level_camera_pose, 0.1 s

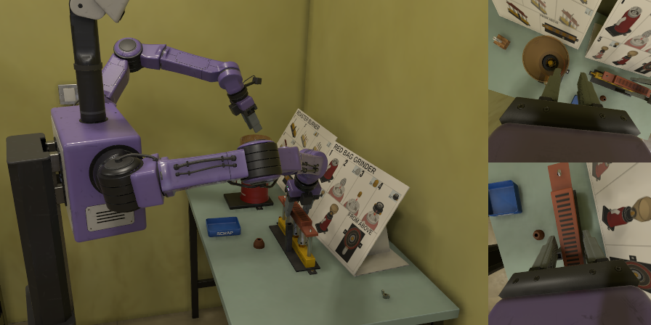R 173 684 1361, -10 91 41, 97 0 24, 50. L 43 494 1627, 42 88 20, 43 0 -90, 34. Base. Camera 814, 1 36 93, 100 -1 0
R543671590490591541597500524050 L511624657542588520543500410034 B500500500

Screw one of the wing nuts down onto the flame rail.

R544666588489591541597500524050 L511623657
